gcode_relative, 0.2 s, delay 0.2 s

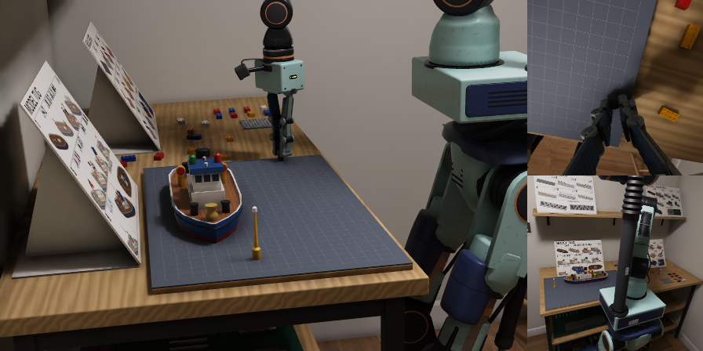R 358 -174 864, 0 0 -100, 45 -89 0, 13. Base. Camera 646 1596 1321, -13 -95 -28, -99 15 -4

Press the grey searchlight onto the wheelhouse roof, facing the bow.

G91 G1 X1.3 Y3.4 Z5.2 A0.0 B0.1 C-0.7 S0.0
